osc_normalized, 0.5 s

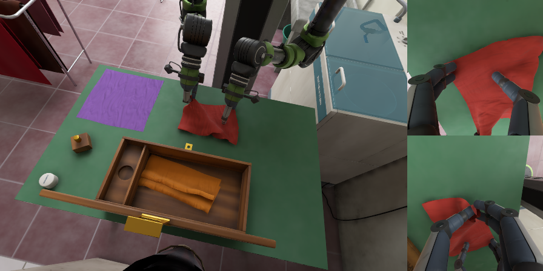R 368 -170 56, -5 0 -100, -100 5 5, 0, tips 0 -8 145, 12 6 145, -12 6 145. L 375 -19 19, 3 -1 -100, 98 -20 3, 66, tips 0 40 145, 12 -41 147, -12 -44 147. Base. Camera 833 -68 651, -48 -3 -88, -20 98 8

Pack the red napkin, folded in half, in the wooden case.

[0.000, 0.000, 0.000, 0.000, 0.000, 0.000, 1.00, 0.000, 0.000, 0.000, 0.000, 0.000, 0.000, 0.000, 0.000, 0.000, 0.006, 0.000, -0.006, 0.004, 0.029, 0.000, 0.02, 0.000, -0.030, 0.000, 0.000, 0.032, -0.005, 0.000, 0.023, 0.002, 0.000, 0.000, 0.000]
